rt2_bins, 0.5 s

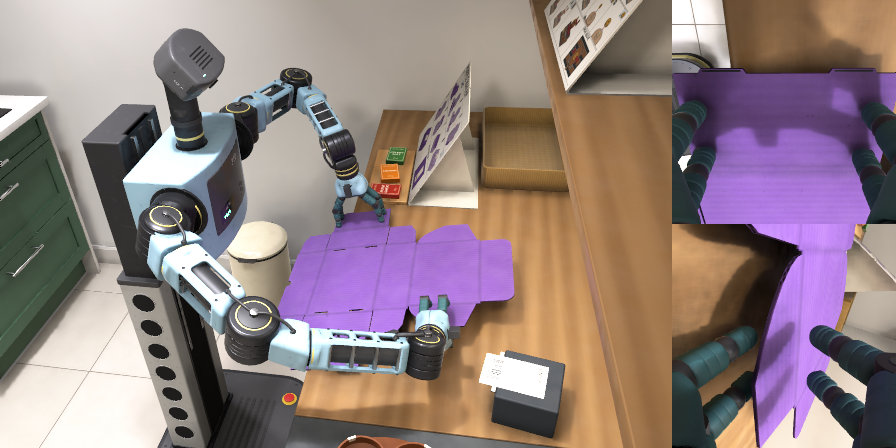R 599 -146 918, 8 91 -42, -17 42 89, 34, tips 19 -25 131, 19 25 131, -19 25 131, -19 -25 131. L 371 249 883, 21 -1 -98, 98 -1 21, 103, tips 19 59 131, 19 -59 131, -19 -59 132, -19 59 131. Base. Camera 616 -1113 1838, -18 80 -58, 98 18 -6

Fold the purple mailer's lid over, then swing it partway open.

0 129 130 127 128 128 128 180 128 130 128 128 126 128 128 126 128 128 130 128 128 128 128 128 128 128 24 128 128 128 128 128 128 128 128 128 128 128 128 128 128 128
